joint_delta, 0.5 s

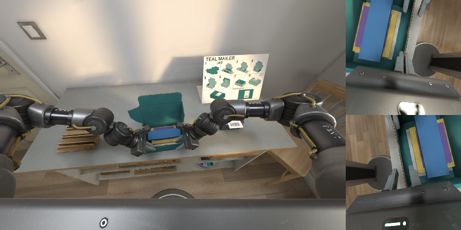R joints 70 28 -98 114 -47 -13 67, 393 -26 59, -7 55 -83, 99 13 0, 30. L joints 73 41 -108 126 -37 -23 75, 377 102 59, 8 -54 -84, -99 -14 0, 3. Torso joints 776. Base. Head 0 53. Camera 124 0 664, 61 0 -79, 0 -100 0

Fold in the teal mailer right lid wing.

R501499501498499502500470 L496500499494502505496540 B500500500
